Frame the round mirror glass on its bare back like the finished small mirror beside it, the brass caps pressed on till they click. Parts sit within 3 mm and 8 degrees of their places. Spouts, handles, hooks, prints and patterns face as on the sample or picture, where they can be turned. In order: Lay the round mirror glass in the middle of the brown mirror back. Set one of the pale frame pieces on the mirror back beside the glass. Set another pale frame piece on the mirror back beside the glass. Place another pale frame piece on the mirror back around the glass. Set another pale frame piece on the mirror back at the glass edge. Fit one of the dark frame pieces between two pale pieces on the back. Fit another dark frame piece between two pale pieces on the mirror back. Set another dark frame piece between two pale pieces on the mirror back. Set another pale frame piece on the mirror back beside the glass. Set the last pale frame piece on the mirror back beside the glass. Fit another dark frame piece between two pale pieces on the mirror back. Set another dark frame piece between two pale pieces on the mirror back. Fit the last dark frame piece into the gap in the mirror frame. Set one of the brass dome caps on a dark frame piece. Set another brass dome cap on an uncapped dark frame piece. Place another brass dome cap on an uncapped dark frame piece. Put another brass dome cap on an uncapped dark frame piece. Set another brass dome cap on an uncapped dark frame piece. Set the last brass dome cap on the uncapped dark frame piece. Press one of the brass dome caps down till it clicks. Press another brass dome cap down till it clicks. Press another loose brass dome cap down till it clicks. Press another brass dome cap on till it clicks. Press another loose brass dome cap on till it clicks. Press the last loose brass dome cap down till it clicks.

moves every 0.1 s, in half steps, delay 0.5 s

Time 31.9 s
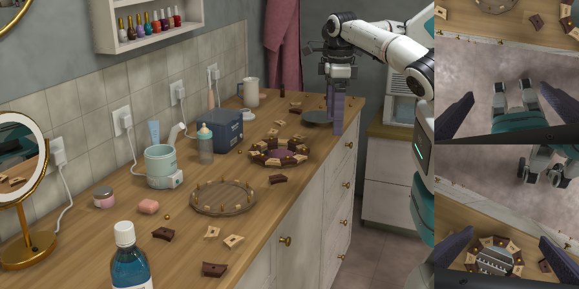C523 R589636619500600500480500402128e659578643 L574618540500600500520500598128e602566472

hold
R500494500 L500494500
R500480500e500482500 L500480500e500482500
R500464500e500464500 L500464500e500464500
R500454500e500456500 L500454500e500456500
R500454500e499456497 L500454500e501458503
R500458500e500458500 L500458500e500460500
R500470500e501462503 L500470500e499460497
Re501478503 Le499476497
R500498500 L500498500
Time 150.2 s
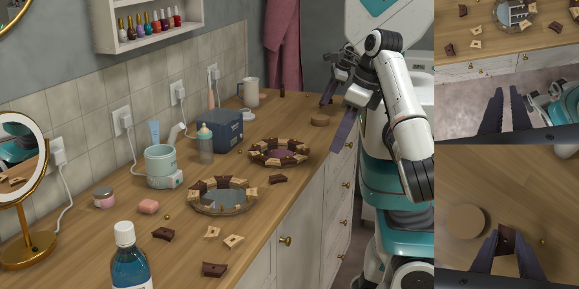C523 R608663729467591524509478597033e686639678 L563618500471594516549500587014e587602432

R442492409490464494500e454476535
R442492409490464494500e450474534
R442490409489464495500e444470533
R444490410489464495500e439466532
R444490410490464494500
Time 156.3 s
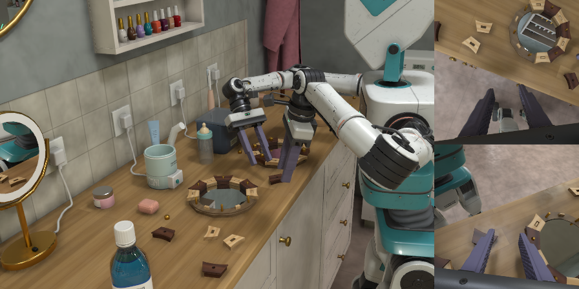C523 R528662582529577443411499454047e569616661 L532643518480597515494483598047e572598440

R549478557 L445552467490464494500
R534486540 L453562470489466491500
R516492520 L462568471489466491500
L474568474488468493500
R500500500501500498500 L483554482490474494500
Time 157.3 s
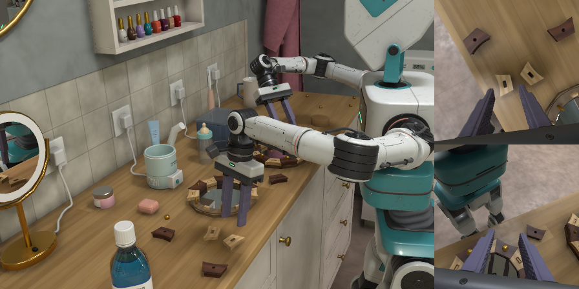C523 R553651610530576443412500453047e596613688 L500668502488599493432497574047e559599450

L500514500e500500500
L499528497e501502498
L499536497
L500540500
L500534500
L500522500
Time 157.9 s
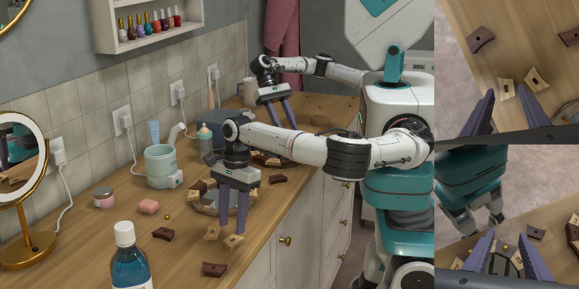C523 R553651610530576443411500454047e595613687 L499671501491599490428500570047e556600452

L500512500
hold
hold
hold
L500498500500500500492
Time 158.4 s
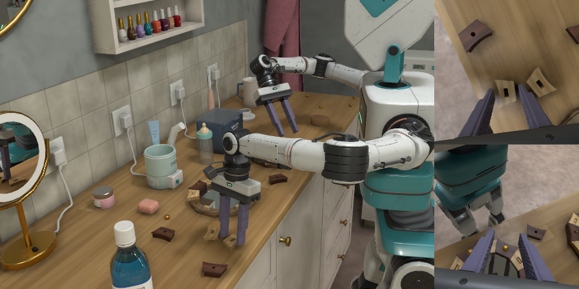C523 R553651610530576443411500454047e595613687 L499681500491599490428500570047e555603452

hold
L500500500
hold
L500500500500500500492
hold
L500500500500500500492
hold
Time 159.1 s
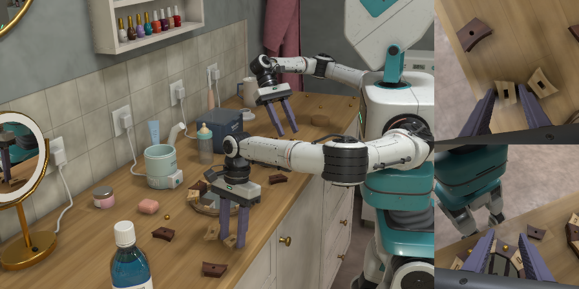C523 R553651610530576443411500454047e595613687 L499681500490599490428500570047e555603452

L500500500500500500492
hold
hold
hold
hold
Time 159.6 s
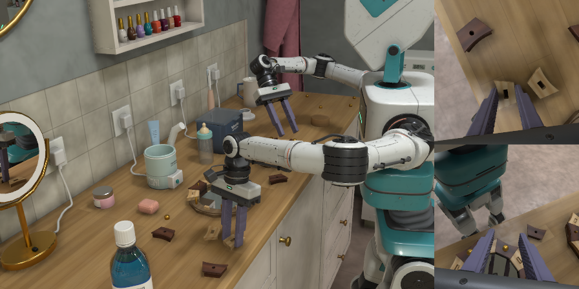C523 R553651610530576443411500454047e595613687 L499681500490599490428500570033e555603452

hold
L500490500
L501470503
L502448515502502501500
L505432536500508500500
L509434560498516499500
L511448583498520499500e476462546
R500500500 L514466594500522500500e473464554
L513480598500524500500
L513500596501526498500
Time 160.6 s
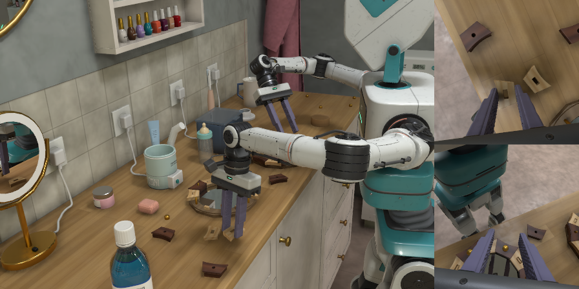C523 R553651610530576443411500454047e595613687 L499673503490599491429499571033e556601452

L513526588503524499500
L510542566502516501500
L505544534
L501532510
hold
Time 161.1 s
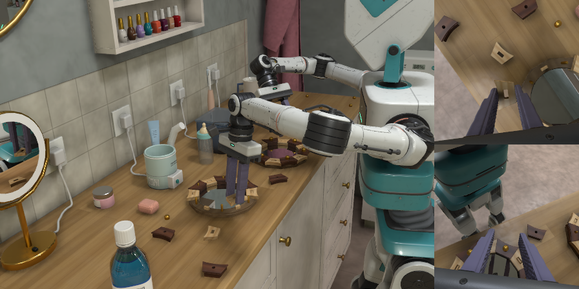C523 R553651610530576443411500454047e595613687 L503663526488599492445501584033e549592465

L501502498
hold
L500500500
L500506500
L497514501
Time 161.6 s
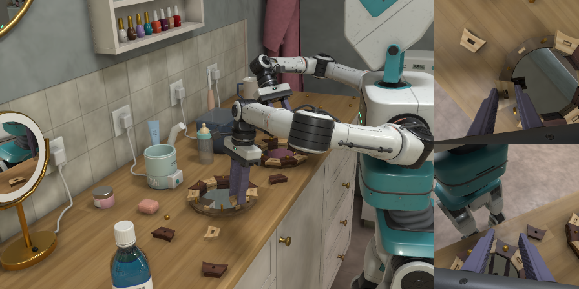C523 R553651610530576443411500454047e595613687 L504672538488599493453500588033e543595474

L497518501
L500518500
L500516500
L500516500
L500514500
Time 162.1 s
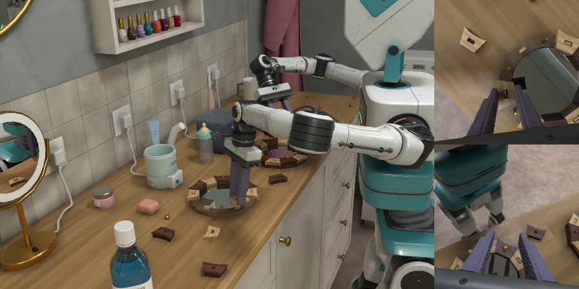C523 R553651610530576443411500454047e595613687 L504673538488599493453500588033e543595474

hold
hold
L500502500500500500514
hold
hold
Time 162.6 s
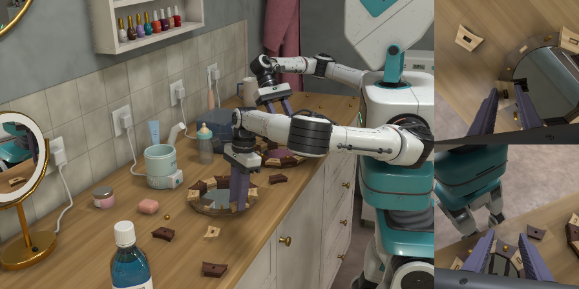C523 R553651610530576443411500454047e595613687 L504678538488599493453500588033e542598475

hold
hold
hold
L500496500
L500478500e506484499
L498458496e508476498
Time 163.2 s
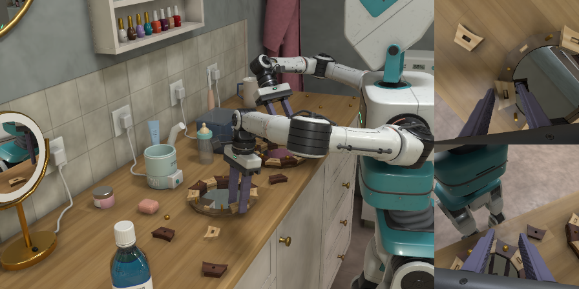C523 R553651610530576443411500454047e595613687 L504678538488599493453500588047e542598475

L490448486501488498500
L483450475501476498500
L478462464500468500500
L475474458500464500500
L475486458501464498500
L475496461500464500500
L476502463498464499500
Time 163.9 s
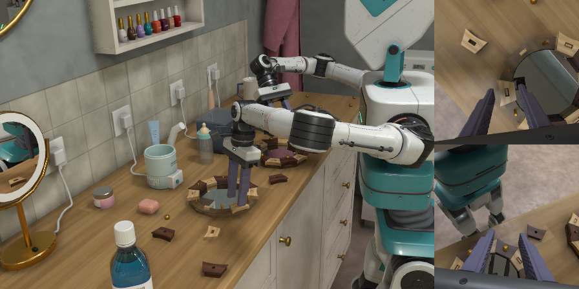C523 R553651610530576443411500454047e595613687 L503669536488599493448500585047e544593473

L476504463498462499500
L476508463499462502500
L476512463499464502500
L475520461499466502500e499506497
L474526460499466502500e498508499
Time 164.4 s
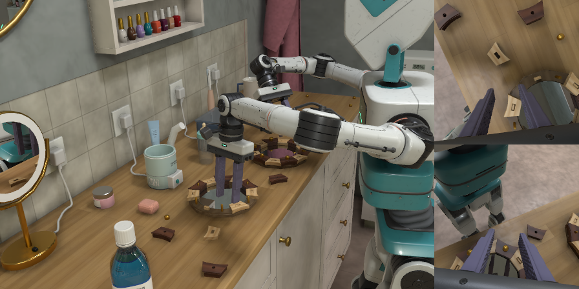C523 R553651610530576443411500454047e595613687 L496664525492599490423500564047e545593471

L478524467499474502500e499508497
L486518477500482500500
L493510489
hold
hold
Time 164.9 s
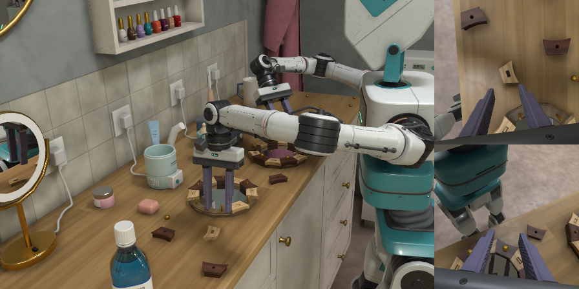C523 R553651610530576443411500454047e595613687 L490667516495599488407500537047e545595470

hold
hold
L500512500
L498526499
L498538499497498501500
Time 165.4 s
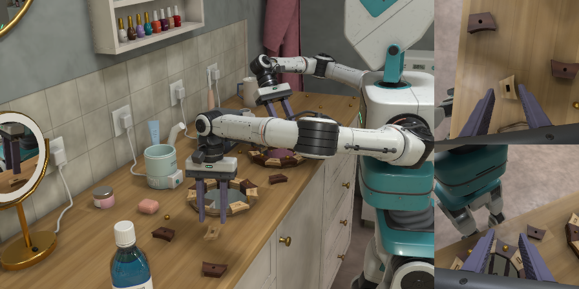C523 R553651610530576443411500454047e595613687 L487671511497599487403500522047e545596470

L498540499
L499534502500500500500
L500524500
hold
L501504498
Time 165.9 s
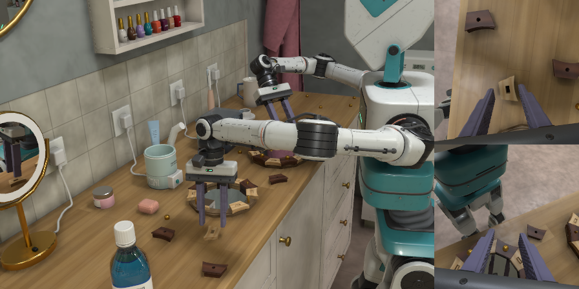C523 R553651610530576443411500454047e595613687 L486675510497599487403500522047e544598470

hold
L500500500
L500500500500500500492
hold
hold
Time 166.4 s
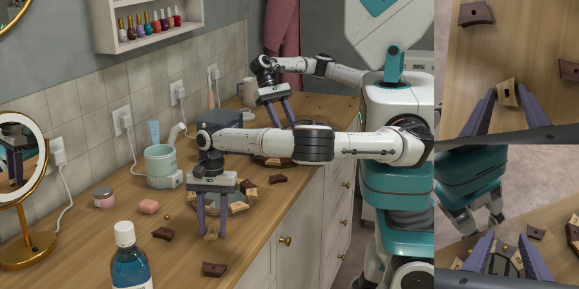C523 R553651610530576443411500454047e595613687 L486681510497599486402500522047e543601470

L500500500500500500492
hold
L500500500500500500492
hold
L500500500500500500492
hold
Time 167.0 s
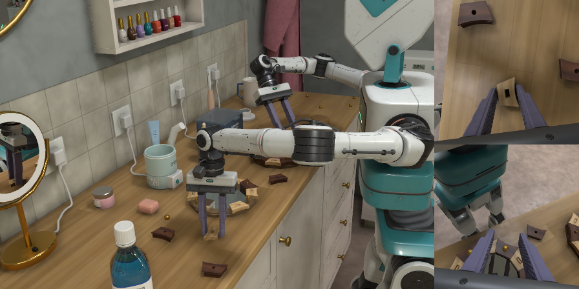C523 R553651610530576443411500454047e595613687 L486681510497599486402500522033e543601470

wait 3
L500496500
L499478502
L500456504500498500500
L500448512500488500500
L498450518502478501500
L497458524502470501500
L495466530503464499500
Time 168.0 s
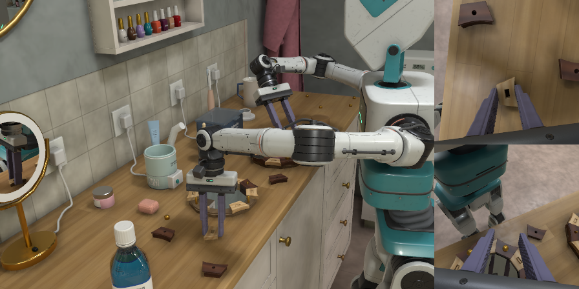C523 R553651610530576443411500454047e595613687 L486681510497599486402500522032e543601470

L494474532503462499500
L495480530500464500500
L496486528500464500500e493488533
L497490527500462500500
L496492528502462501500
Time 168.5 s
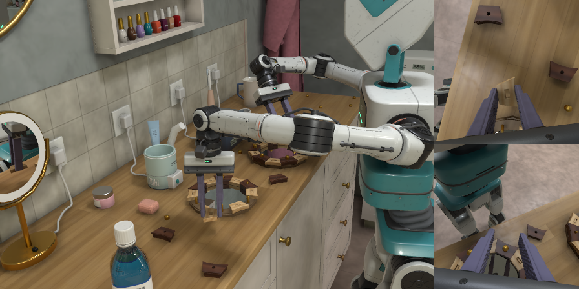C523 R553651610530576443411500454047e595613687 L486667516500599487400500500032e542595475

L496494528500464500500
L495494530500464500500
L497494531500464500500
L496498528500462500500
L496502528500462500500
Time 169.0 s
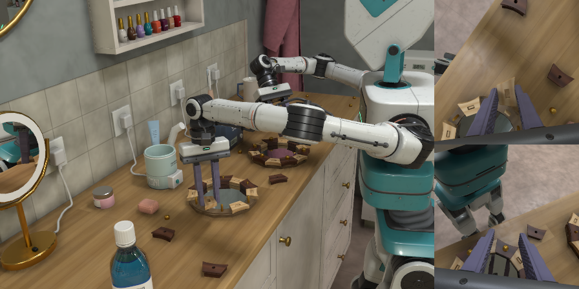C523 R553651610530576443411500454047e595613687 L485663524504599489406500465032e540593484

L495508530500464500500
L495514530500464500500
L496518528498464499500
L498524522498468499500
L498534515500482500500
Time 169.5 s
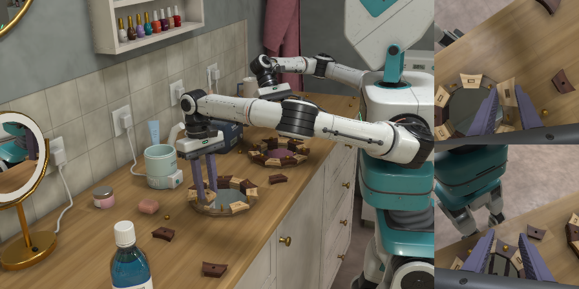C523 R553651610530576443411500454047e595613687 L483662532508599491425500434032e538594493

L497538508
L499526502
L500508500500500500500
hold
hold
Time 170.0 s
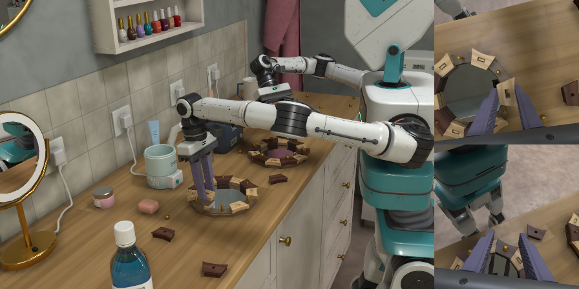C523 R553651610530576443411500454047e595613687 L483667538512599492446500416032e536597499

L499508502
L497518501500502500500
L498520499
L500516500
L500514500
L500516500
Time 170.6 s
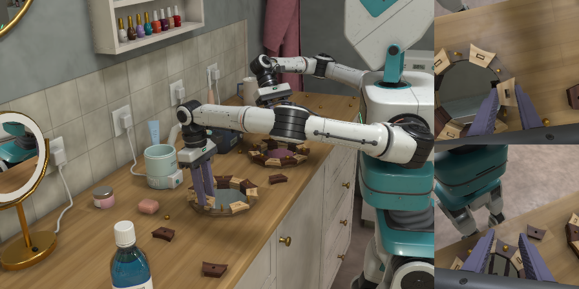C523 R553651610530576443411500454047e595613687 L482672539512599493447500415032e535600500

L500512500
hold
hold
L500500500498500499514
hold
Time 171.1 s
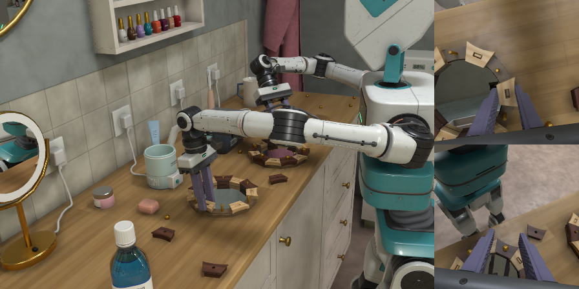C523 R553651610530576443411500454047e595613687 L482677539512599493446500416032e535602500

hold
hold
hold
hold
hold
hold
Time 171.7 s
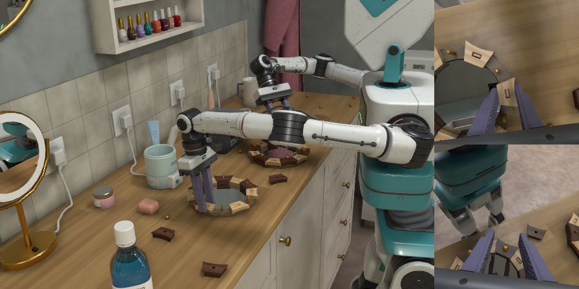C523 R553651610530576443411500454047e595613687 L482678539512599492446500416032e535603500

L500496500
L500480500
L497462498502500501500
L482448484505500508500
L465444466508498514500
L448456451512496519500e508474458
L437474443514496523500
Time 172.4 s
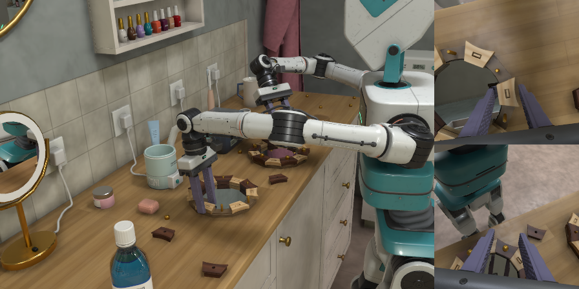C523 R553651610530576443411500454047e595613687 L482677539512599492446500416046e535602500

L430492439514496526500
L430506439516494527500
L434520439516494524500
L442528446512496519500
L455526459508498514500
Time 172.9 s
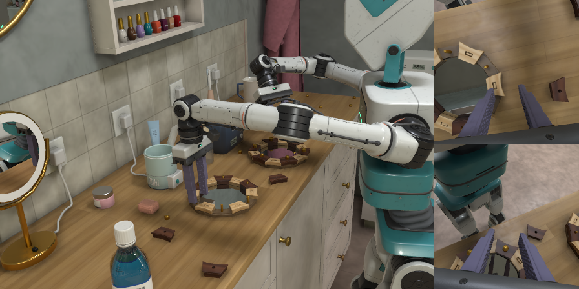C523 R553651610530576443411500454047e595613687 L473664531500600499448499415046e537596491

L471520475507498511500
L487512487
L496504495
L499500502
hold
